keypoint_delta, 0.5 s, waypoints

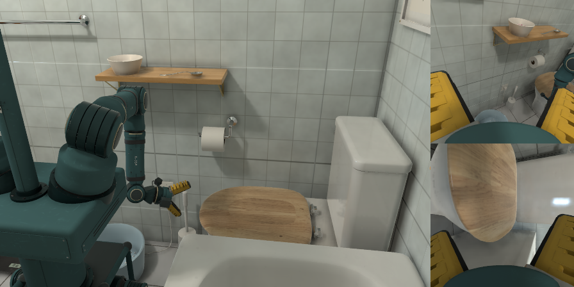R -124 770 1163, 91 34 24, 33 -94 9, 87. L -778 242 1154, 64 21 74, 75 0 -66, 87. Camera 1327, 0 42 91, 100 1 0

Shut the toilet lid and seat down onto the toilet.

done
